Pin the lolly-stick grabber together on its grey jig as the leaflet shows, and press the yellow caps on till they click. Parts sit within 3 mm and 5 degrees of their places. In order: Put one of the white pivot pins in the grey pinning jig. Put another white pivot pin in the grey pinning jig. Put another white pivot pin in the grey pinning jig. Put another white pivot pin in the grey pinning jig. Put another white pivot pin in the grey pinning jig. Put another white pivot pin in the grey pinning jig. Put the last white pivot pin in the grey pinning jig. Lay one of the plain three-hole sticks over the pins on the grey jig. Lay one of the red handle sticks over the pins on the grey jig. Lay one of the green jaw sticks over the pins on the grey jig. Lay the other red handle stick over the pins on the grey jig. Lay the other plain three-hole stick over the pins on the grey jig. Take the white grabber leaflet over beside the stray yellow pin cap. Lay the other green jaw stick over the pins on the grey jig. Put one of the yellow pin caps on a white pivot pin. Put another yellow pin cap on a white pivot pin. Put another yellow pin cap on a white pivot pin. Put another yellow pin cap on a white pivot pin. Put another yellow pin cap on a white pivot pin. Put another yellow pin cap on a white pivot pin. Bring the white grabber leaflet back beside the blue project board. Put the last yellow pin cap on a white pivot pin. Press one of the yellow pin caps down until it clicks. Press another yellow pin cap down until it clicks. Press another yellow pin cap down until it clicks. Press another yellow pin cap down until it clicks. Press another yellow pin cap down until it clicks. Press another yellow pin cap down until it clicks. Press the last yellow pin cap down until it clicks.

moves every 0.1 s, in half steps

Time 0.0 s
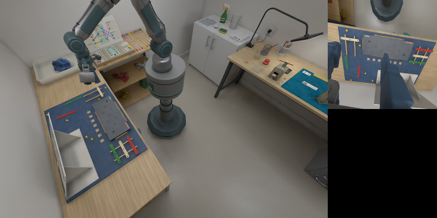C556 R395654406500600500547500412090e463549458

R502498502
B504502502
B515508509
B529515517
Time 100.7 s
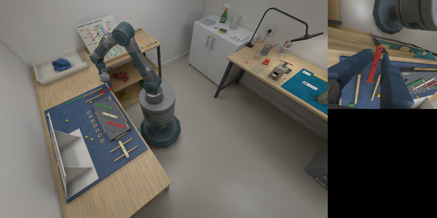C556 R377727465516596476554471421026e439608460

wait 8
R504498499
hold
hold
hold
R503508495
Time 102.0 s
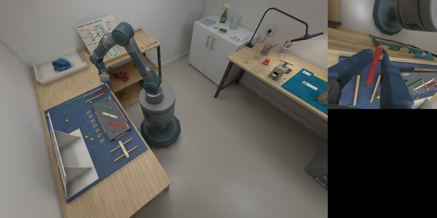C556 R377727465517596476554471421026e439608459

R503518494500502500500
R505526491
R503526494500504500500
R503522495
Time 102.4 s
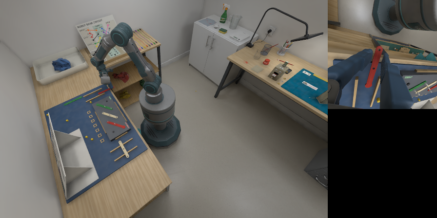C556 R377732463517595476553470421026e436609460

R502518500
R502512500
R502506500
hold
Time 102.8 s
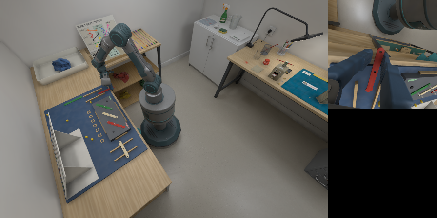C556 R377735463517596475553470420026e434610460

R504500499
R504500499500500500486
hold
hold
hold
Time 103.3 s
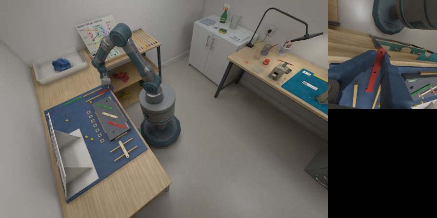C556 R377735463516596476553471420017e434610460

hold
hold
R502484500500500500494
R504468497500498500500
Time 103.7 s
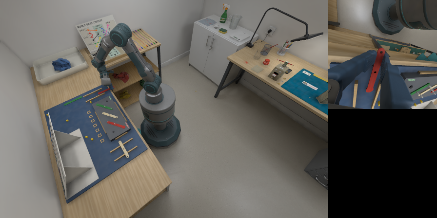C556 R377734463517596475553470420016e435610460

R510444482500494500500
R517434461500490500500
R529444431500478500500
R539466406500466500500
